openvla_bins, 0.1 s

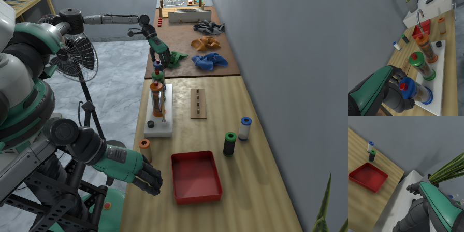R -99 159 585, 4 75 66, 100 -3 -3, 96, tips 15 -12 123, 21 106 124, 4 106 125, -13 107 122, -28 104 102. L -78 -264 1238, 3 75 67, -71 -46 54, 51, tips 14 -13 124, 21 -80 125, 4 -78 125, -12 -72 122, -28 -75 109. Base. Camera 806, -4 -75 -66

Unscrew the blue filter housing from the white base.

128 128 128 128 128 128 255 128 128 128 128 128 128 128 128 128 128 128 128 128 128 128 128 128 128 127 102 106 97 128 124 127 128 130 128 128 128 128 128 128 128 128 128 128 128 128 128
